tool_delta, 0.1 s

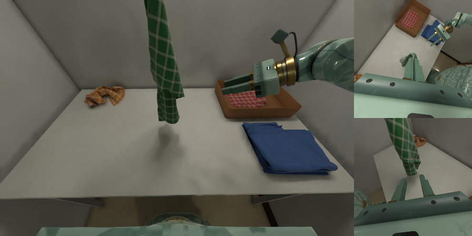R 160 218 322, -78 53 33, 38 0 92, 35. L -72 -42 373, 54 82 19, 34 -1 -94, 2. Base. Head 0 49. Camera 552, 0 75 66, 100 0 0

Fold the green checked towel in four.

L500500500500500500503 B500500500
